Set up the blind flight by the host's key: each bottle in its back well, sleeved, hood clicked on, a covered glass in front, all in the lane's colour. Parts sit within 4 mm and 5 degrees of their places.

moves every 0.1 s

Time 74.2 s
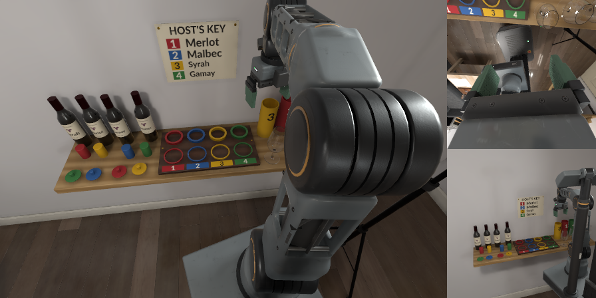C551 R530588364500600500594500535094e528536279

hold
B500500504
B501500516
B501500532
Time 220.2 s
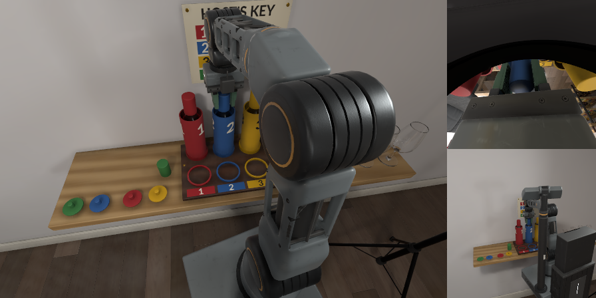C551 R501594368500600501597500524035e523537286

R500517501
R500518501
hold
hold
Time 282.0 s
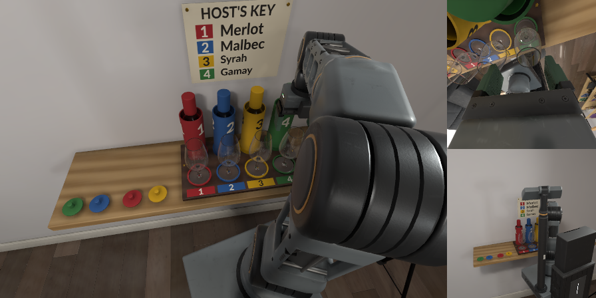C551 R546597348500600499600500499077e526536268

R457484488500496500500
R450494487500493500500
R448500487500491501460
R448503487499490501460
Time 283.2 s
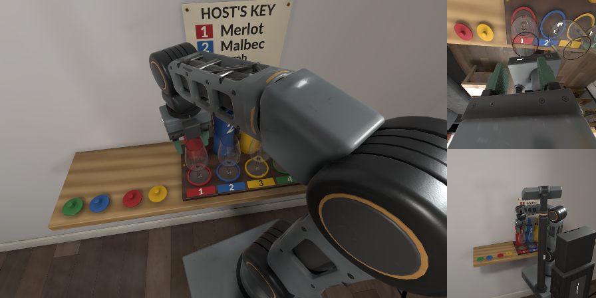C551 R478597331501600500591499542050e532536266

R447504487500490501500
R447504487499489501500
R447505487499489500500
R447507487500491500500
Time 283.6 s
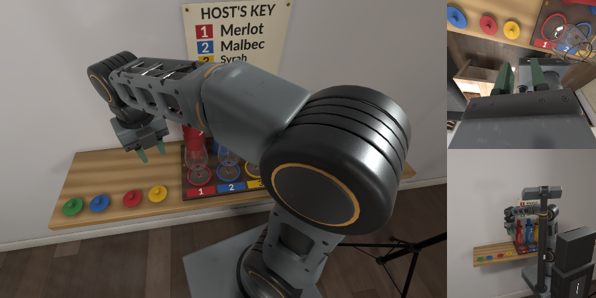C551 R454598325501600500583499555032e523536275

R448511487500492501500
R453520488500493501500
R459531490500495501500
R469541493
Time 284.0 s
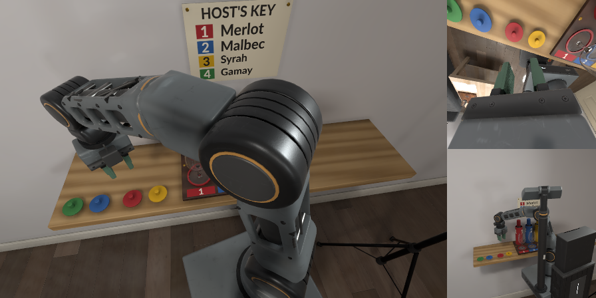C551 R435609321501600500578499562032e509539281

R480548496
R490550498
R496546499
R500534500
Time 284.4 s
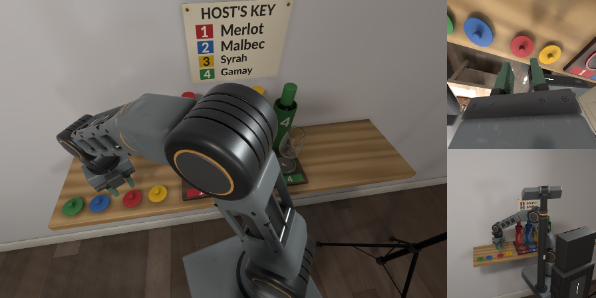C551 R431629320500600500578500562032e499542285

R501521500
R500510500
hold
hold
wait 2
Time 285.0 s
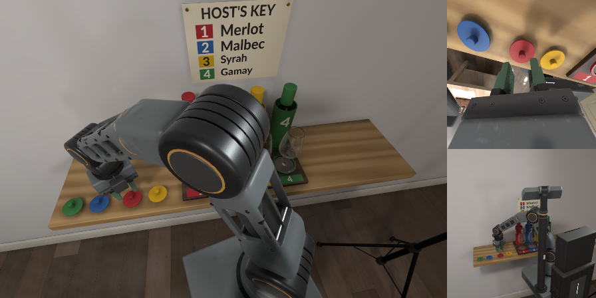C551 R431633320500600500578500562032e497543286

hold
hold
R501505502
R501512502
R500519502
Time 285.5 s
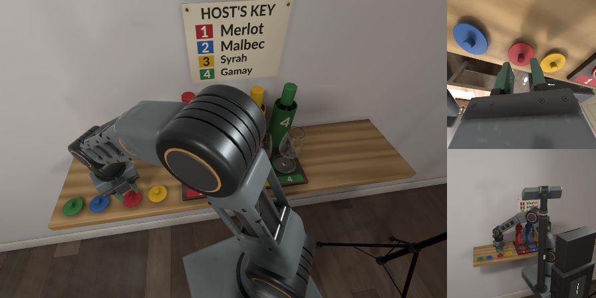C551 R431636320500600500578500562032e496544286

R500522501
R500519500
R500513500
R500506500
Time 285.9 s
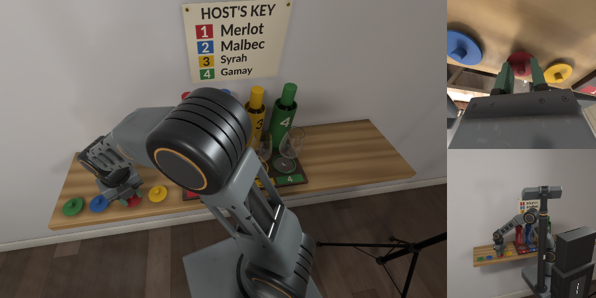C551 R431644321500600500578500562032e493546288

hold
hold
R500500500500500500467
hold
hold
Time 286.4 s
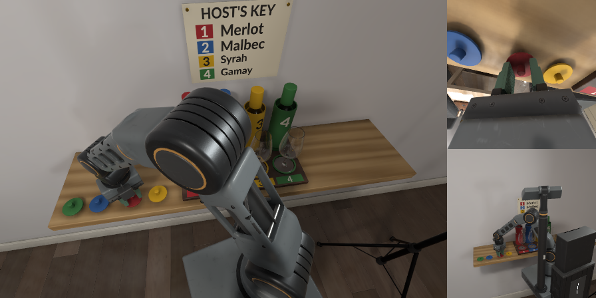C551 R431644321500600500578500562026e493546288

hold
hold
hold
hold
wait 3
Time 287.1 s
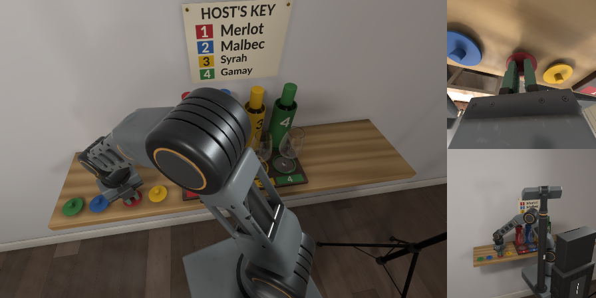C551 R431644321500600500578500562013e493546288

R500494500
R500487500
R500479500
R500471500
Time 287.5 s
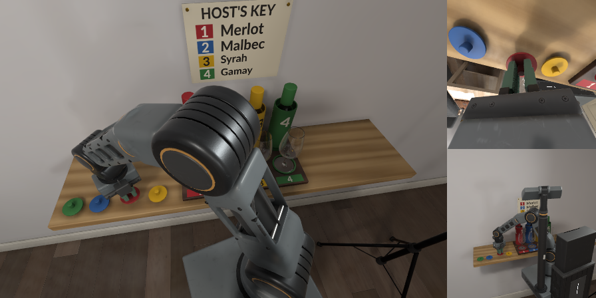C551 R431638321500600500578500562013e495545287

R501460500
R502453501
R507452503
R513453505500501500500
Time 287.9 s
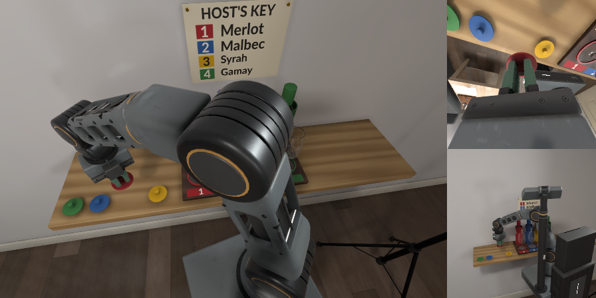C551 R433616321500600500578500562013e503541284

R523458509500504500500
R531465512500507499500
R538473514500509499500
R542480516500510500500
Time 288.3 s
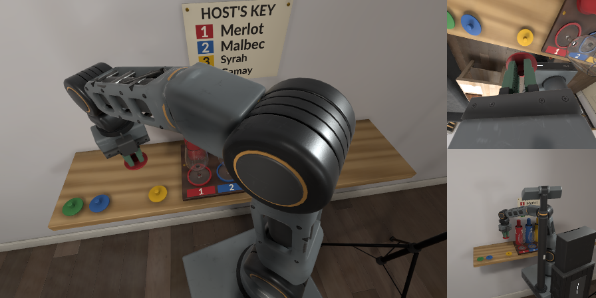C551 R448602327500600500585500553013e515537279

R545486518500511500500
R546490518500511499500
R546490518500511499500
R545491517500510499500
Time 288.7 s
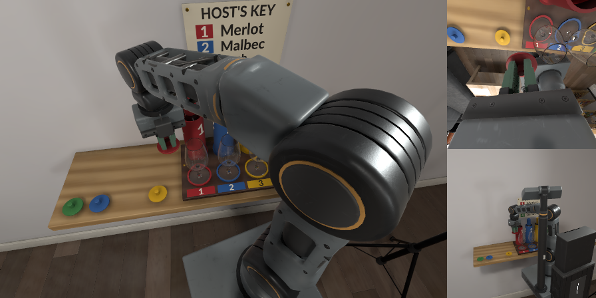C551 R468596334500600500592500538013e525536274

R539494516500508500500
R531499513500505500500
R521504508
R511508504501501499500
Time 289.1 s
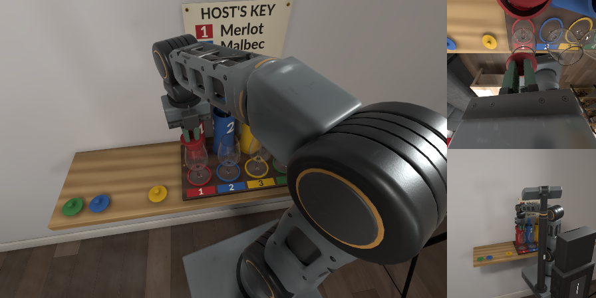C551 R480596338500600500595500532013e528536270

R504506502
R501502501
hold
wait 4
R500504500
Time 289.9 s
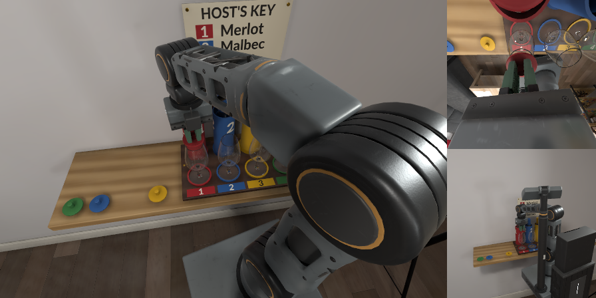C551 R481597339500600501595500532013e528536270

R500507499
R500508500
R500508500
R500508500
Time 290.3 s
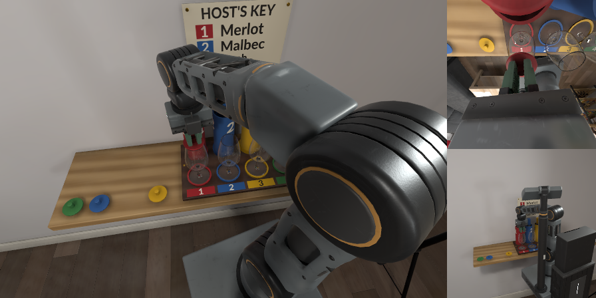C551 R481601339500600500595500532013e528536270

R500506500
R500503500
hold
hold
R500501500499500500513
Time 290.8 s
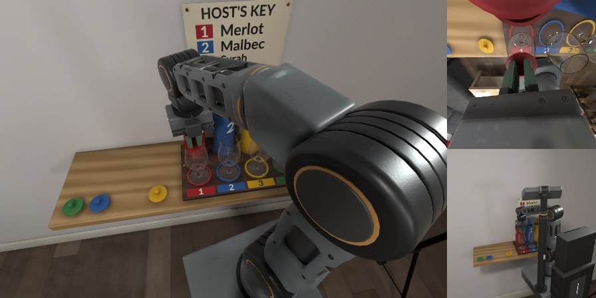C551 R481603339500600501595500532013e528536270

hold
hold
hold
hold
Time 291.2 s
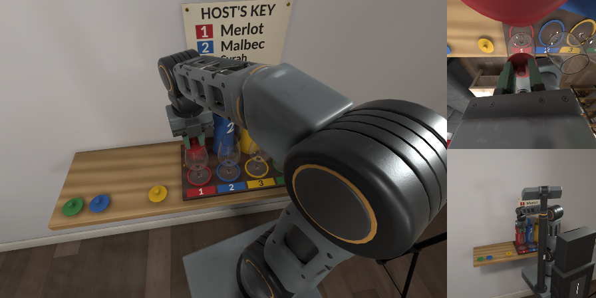C551 R481603339500600500595500532026e528536271

hold
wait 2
R500493500
R499487500
R493483498
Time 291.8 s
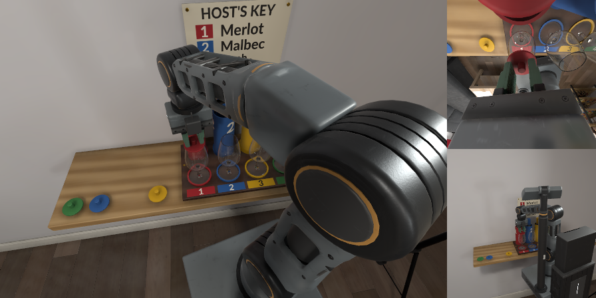C551 R481600339500600500595500532026e528536270

R485485495500499500500
R473497491500496500500
R462510488500494500500
R456519487500492500500
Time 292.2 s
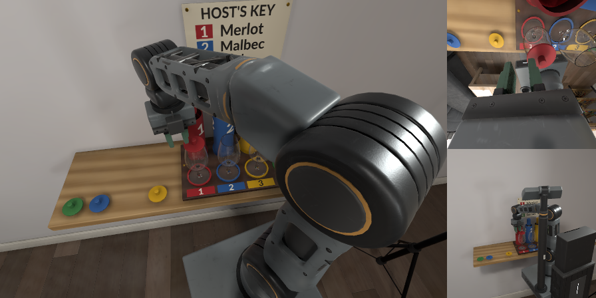C551 R469598335500600500593500537026e525536273

R456523486500490500506
R456525486500489501500
R456525486500488501500
R456525486500488501500
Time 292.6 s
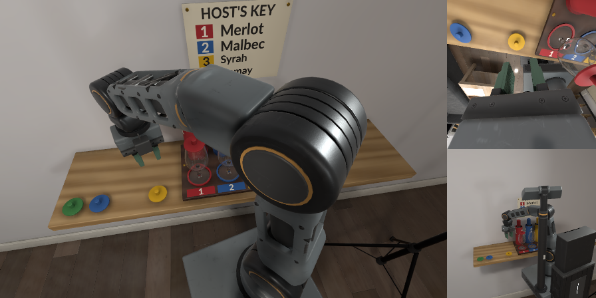C551 R449609329500600500586499552032e515537280

R456526486500489500500
R456525486500489500500
R456525486500489501500
R456525486500489501500
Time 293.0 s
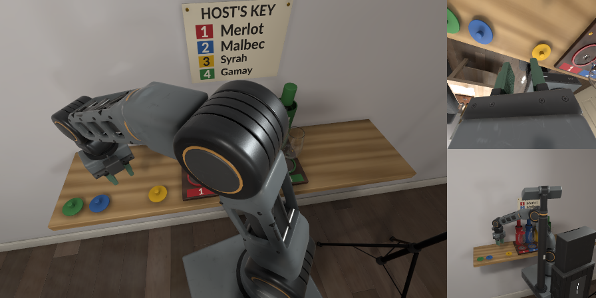C551 R430620323501600500576499565032e500542285

R457525486499489501500
R459524487499492501500
R464521489500495501500
R474515492500497500500
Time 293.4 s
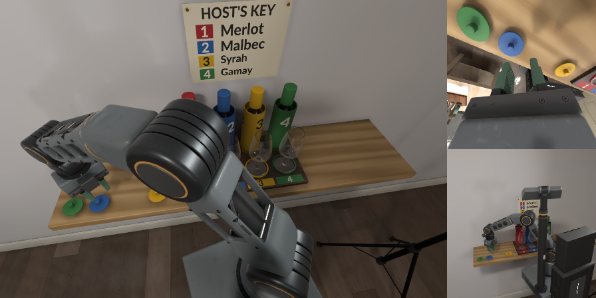C551 R412630317500600500567500574032e485550288

R484509495
R492504498
R498502500500500501500
hold
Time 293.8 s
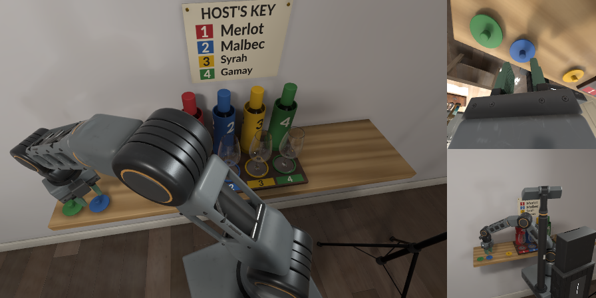C551 R407632316500600500566500575032e481553288

hold
hold
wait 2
R500505501
R500512503
